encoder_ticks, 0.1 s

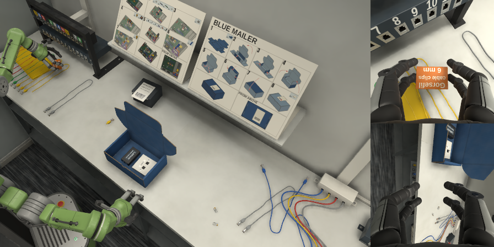R joints 54 -8 77 53 100 -144 -7, 469 -459 1020, 55 32 -77, 67 38 64, 48, tips 18 -32 147, 18 32 147, -18 32 146, -18 -32 147. L joints 53 2 78 22 63 -107 60, 504 556 932, 52 -12 -84, -23 -97 -1, 58, tips 18 37 146, 18 -37 147, -18 -40 147, -18 40 147. Torso joints 690. Base. Camera 383 -955 2168, 32 50 -81, 84 -54 0
2662,1959,2920,2656,3186,409,1970,48,18,-32,147,18,32,147,-18,32,146,-18,-32,147,2652,2076,2932,2302,2769,833,2731,58,18,37,146,18,-37,147,-18,-40,147,-18,40,147,690,0,0,2048

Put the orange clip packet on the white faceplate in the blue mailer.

2663,1959,2920,2655,3187,408,1970,48,19,-32,147,18,31,147,-18,32,146,-18,-31,147,2588,2006,3002,2319,2799,797,2739,58,18,36,147,18,-36,147,-18,-25,145,-18,25,145,690,0,0,2048
